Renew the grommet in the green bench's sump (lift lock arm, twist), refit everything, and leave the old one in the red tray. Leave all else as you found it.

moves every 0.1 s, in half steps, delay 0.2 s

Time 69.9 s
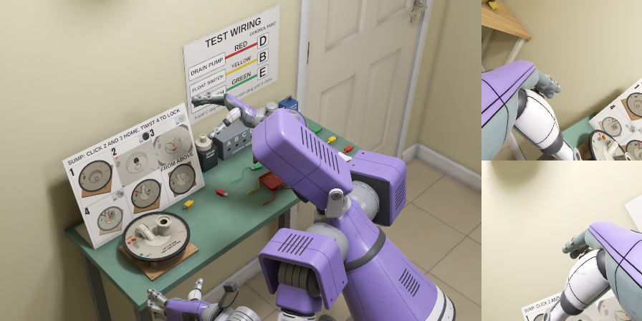C539 R470734584407520468462458583096t515488623i521606624m504606625r487607622e538788630 L456780476474535590596499528096t515512623i521394624m504394625r487393622e515836432

hold
B501502498
B502506495
B504513489
B505519484
B507524480
B509529476
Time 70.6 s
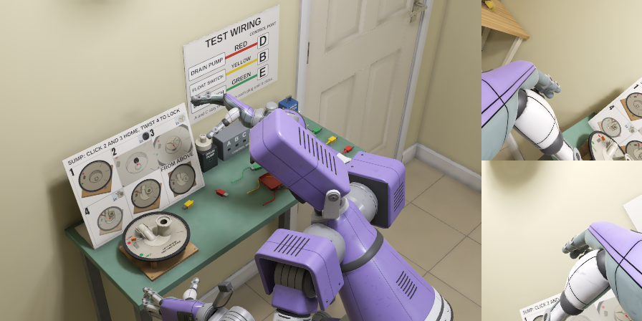C539 R468734584406520471465458584096t515488623i521606624m504606625r487607622e538788628 L451780477477535591597499525096t515512623i521394624m504394625r487393622e508836430

B510532473
B511534470
B511535470
B511534471
B510532473
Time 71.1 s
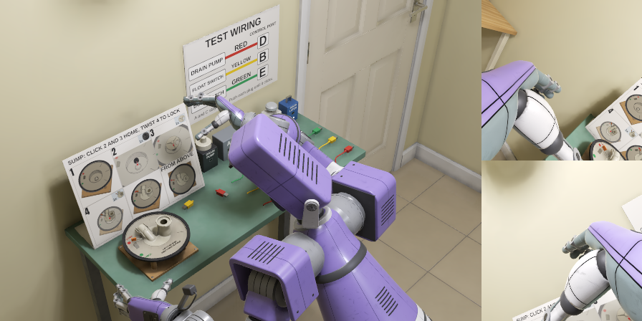C539 R461734583404520481474458587096t515488623i521606624m504606625r487607622e535788620 L433780479486535593599499515096t515512623i521394624m504394625r487393622e485836427

B509529475
B508525478
B507521482
B505515487
B502509493
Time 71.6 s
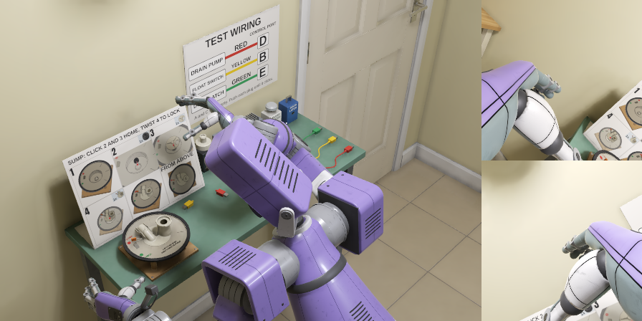C539 R455734584403520489481458589096t515488623i521606624m504606625r487607622e532788614 L418780482495535594600499506096t515512623i521394624m504394625r487393622e466836426

hold
hold
hold
hold
hold
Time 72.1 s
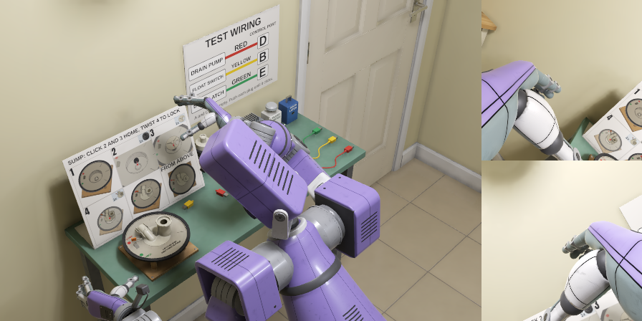C539 R455734584402520490483458589096t515488623i521606624m504606625r487607622e532788613 L416780482496535594600499505096t515512623i521394624m504394625r487393622e463836425

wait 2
Lt502499500i500498499
Lt527482502i501494497m500494499r500498500
Lt554452492i503477487m500480496r499489496
Lt557424473i505467478m500466488r497476488
Lt525412455i505467475m500466484r496472483
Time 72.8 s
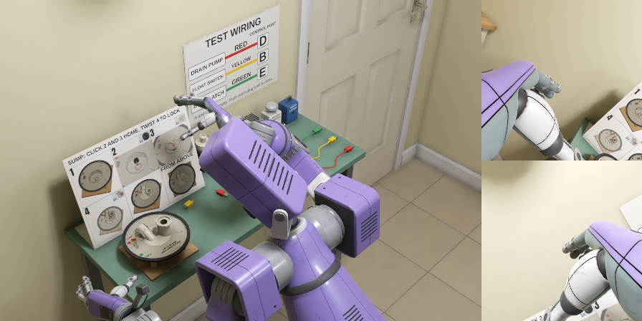C539 R454734584402520490483458589096t515488623i521606624m504606625r487607622e532788613 L416780482496535594600499505096t531503625i521393624m504390625r487392621e463836425

Lt489428459i503478480m500478486
Li501491491m501490491r498488490
Lt489487492i500499499m501496495r499494494
Lt493500504i501505506m500515511r500501501
Lt493509512i502517515m500569519r502537519
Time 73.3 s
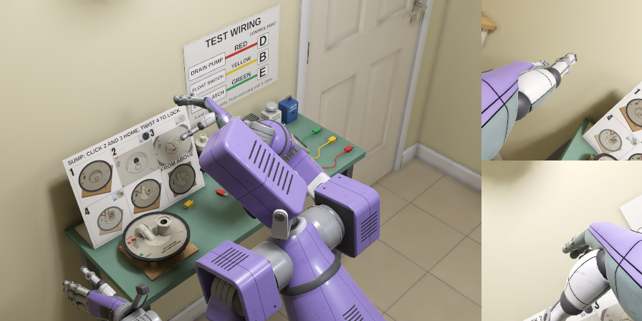C539 R454734584403520490483458589096t515488623i521606624m504606625r487607622e532788613 L416780482496535594600499505033t564402577i527357597m504352608r483361604e463836425

Lt485515516i502525519m501604487r505588507
Lt478520515i502525516m501586448r507597463
Lt480512507m501540441r505563441
Lt488508504i500509504r502518455
Lt496502499m500500490
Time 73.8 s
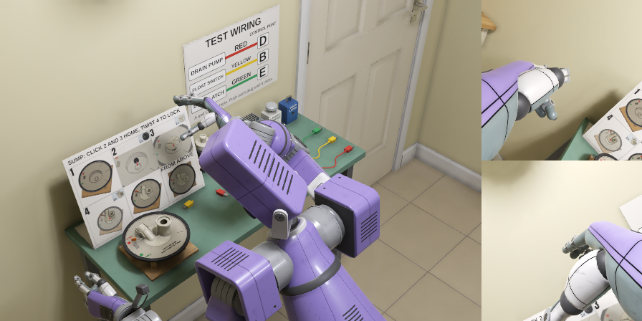C539 R454734584402520490483458589096t515488623i521606624m504606625r487607622e532788613 L416780482496535594600499505000t541416594i529384619m506459584r489459592e463836425

Lt499503501m500500497r500499494
L498502506497504501500t500502500r500499495
L498510521491516506500t500502500m500500499
L497516534486526507500
L496516538485530509500t499500499
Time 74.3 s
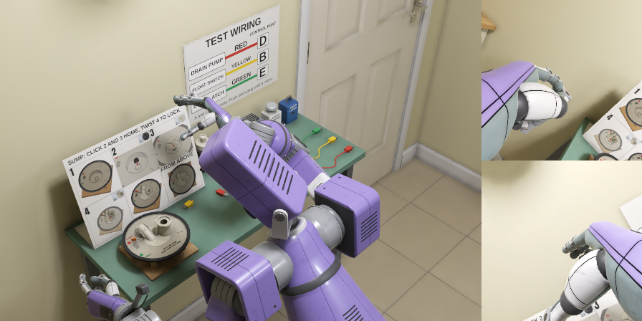C539 R454734584402520490483458589096t515488623i521606624m504606625r487607622e532788613 L416781483498536593600500502000t533422595i529390621m505460564r490463559e462835425

L497516541483530511500
L498516539485530509500
L498518539483530508500
L498518539485530509500
L497516541483530511500
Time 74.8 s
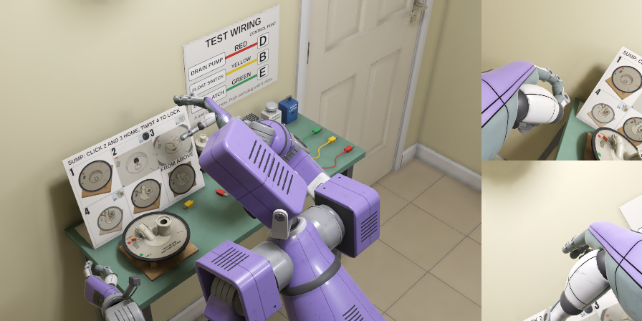C539 R454734584402520490483458589096t515488623i521606624m504606625r487607622e532788613 L416786494520551584596507474000t532422594i529390621m505460564r490463558e456830424

L497516541483530511500
L498518539485528509500
L500518540485528509500
L498516542485530509500
L498516542485530509500
